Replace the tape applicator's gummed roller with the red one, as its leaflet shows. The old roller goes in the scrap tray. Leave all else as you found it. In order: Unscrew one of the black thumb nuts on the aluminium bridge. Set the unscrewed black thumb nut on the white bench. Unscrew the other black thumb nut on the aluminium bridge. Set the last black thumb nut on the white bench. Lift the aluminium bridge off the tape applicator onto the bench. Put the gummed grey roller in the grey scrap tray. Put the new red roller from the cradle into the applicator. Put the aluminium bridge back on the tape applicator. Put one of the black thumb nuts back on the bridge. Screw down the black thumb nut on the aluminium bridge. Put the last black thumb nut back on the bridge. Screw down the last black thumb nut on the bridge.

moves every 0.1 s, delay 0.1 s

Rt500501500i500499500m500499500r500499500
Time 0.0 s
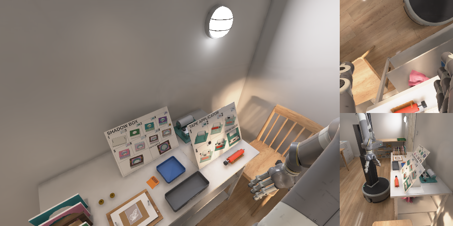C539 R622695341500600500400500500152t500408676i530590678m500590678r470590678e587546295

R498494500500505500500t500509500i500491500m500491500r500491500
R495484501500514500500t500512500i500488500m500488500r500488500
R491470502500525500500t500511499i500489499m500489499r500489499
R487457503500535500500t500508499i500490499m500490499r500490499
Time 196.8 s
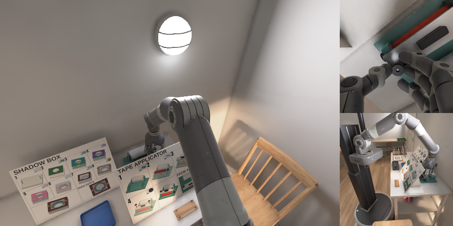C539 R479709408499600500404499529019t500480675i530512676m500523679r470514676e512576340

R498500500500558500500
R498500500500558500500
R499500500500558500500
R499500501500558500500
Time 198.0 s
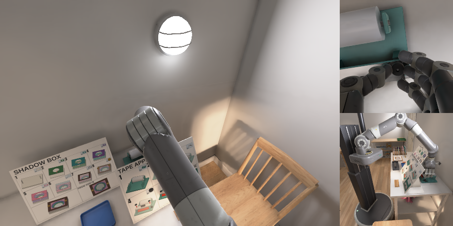C539 R478709408499600501599501516019t500480675i530512676m500523679r470513676e485580329

R502500500499558500500
R502500500499557500500
R502501500500556499500e479518490
R502500499500548499500t500511496m500486496
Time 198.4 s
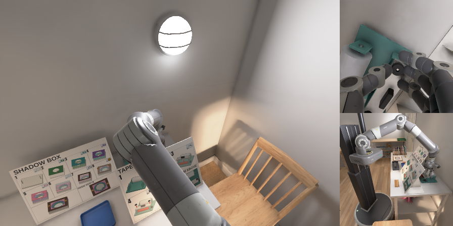C540 R478709408499600500575501433019t500480675i530512676m500523679r470513676e476586325

R501500499500527500500
R501501499500508500500
R501500498
hold
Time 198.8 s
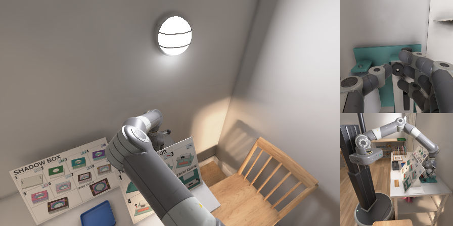C539 R478709409500600500537500407019t500480676i530512676m500523679r470513676e471591323

Rt500508497i500499500m500490497
R501499499t500502499i500499500m500498499
R501498499500492500500t500499500i500501500m500501500r500501500
R501497499500471500500t500498500i500503500m500503500r500503500
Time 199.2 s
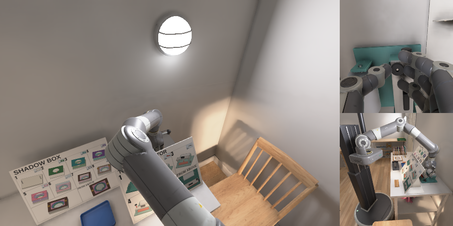C539 R478709409500600500539500408021t500479676i530511676m500523679r470513676e472591323

R501497499500453500500t500497500i500505500m500504500r500504500
R500497499500445500500t500495500i500509501m500505500r500507501
R499497499500443500500t500494499i500510501m500503499r500508501
R500498499500442500500t500495500i500509502m500500499r500508502
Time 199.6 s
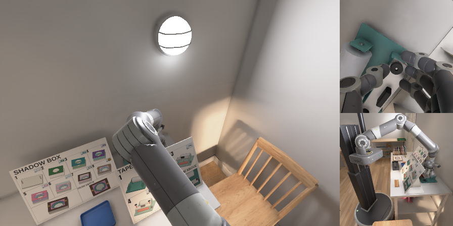C539 R478707408500600501594500466031t500474676i530520677m500528679r470520676e479583326

R500499499500442500500t500497500i500506502
R500500500500443500500i500504501r500504501
R500500500500443500500
R501500499500442500500
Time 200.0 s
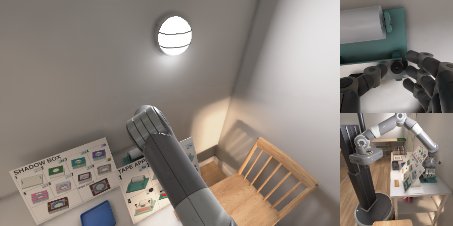C539 R478707408500600501591500543032t500471676i530525678m500527678r470525678e486579329

R501500499500443500500
R501499500499443500500
R501500500499443500500
R500500500500443500500e518497508
